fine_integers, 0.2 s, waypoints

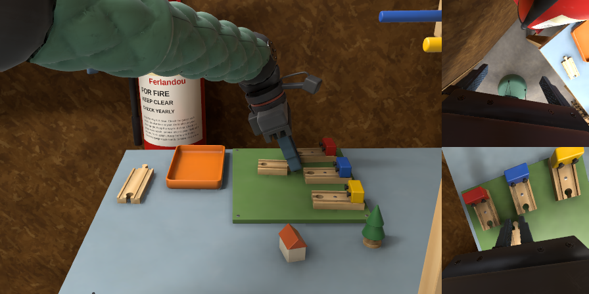R 1072 -240 31, 31 -25 -92, -63 -78 0, 17. L 814 134 180, 0 0 -100, 0 -100 0, 110. Camera 545 -829 427, 48 77 -43, 84 -54 -2
107158,-23962,3061,27819,-9893,5718,1653,81400,13356,17958,-31398,4,28,11000

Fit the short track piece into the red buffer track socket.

107142,-23942,3065,27822,-9888,5737,0,81421,13348,17942,-31401,3,13,11000
